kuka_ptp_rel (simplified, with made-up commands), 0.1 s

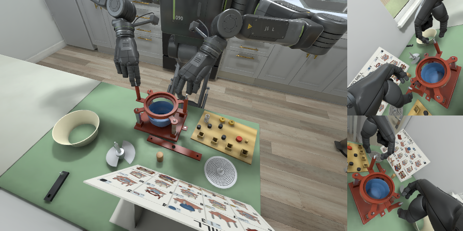R joints 111 42 -109 120 63 -54 61, 462 -85 209, 4 0 -100, 87 48 4, 34, tips 15 22 124, 24 71 125, 7 71 125, -10 40 66, -22 39 60. L joints 90 49 -84 120 63 -66 44, 465 114 209, 4 0 -100, -86 52 -4, 34, tips 15 -23 124, 24 -71 125, 6 -72 125, -10 -40 66, -22 -39 60. Torso joints 272. Base. Camera 866 191 562, -62 -19 -76, -32 95 3

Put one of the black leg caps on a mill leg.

R: PTP_REL {A1 0.13, A2 -0.01, A3 0.18, A4 0.01, A5 0.28, A6 -0.16, A7 -0.11}
L: PTP_REL {A1 0.10, A2 -0.02, A3 0.16, A4 -0.01, A5 0.20, A6 -0.16, A7 -0.07}
